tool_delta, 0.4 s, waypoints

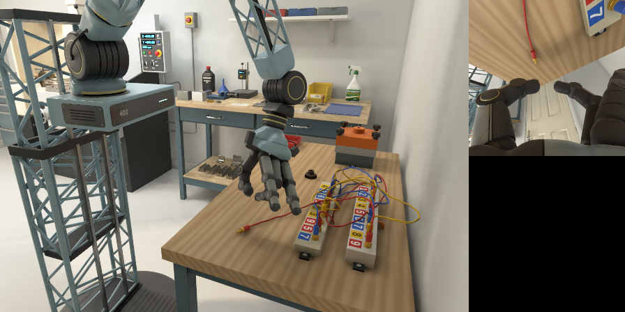R 46 362 690, -27 91 -32, 50 -15 -86, 24, tips 0 -24 158, 30 123 159, 0 23 160, -30 123 159. Base. Camera 1350, 0 35 94, 100 0 0

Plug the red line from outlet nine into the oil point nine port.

R508475542497485497499t500500500i500503497m500499500r500502498 B500500500
